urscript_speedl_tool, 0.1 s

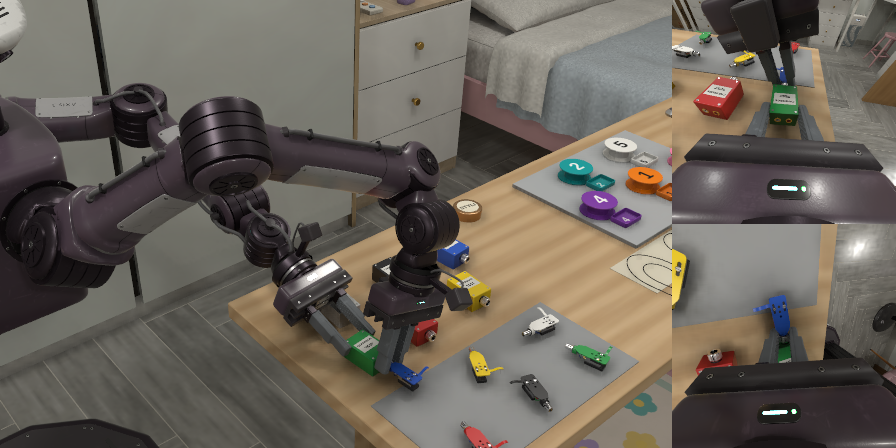R 78 782 868, -22 95 -21, -73 -30 -61, 15. L 30 779 915, 65 38 -67, -72 0 -70, 40. Camera 803, 0 54 84, 100 0 0

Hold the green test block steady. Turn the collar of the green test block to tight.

speedl(in_tool([0.000, -0.005, 0.001, -0.52, 0.10, 0.10]), a=5) # right
rq_move(231) # right
speedl(in_tool([0.000, 0.001, 0.001, 0.00, 0.00, 0.00]), a=5) # left
rq_move(174) # left
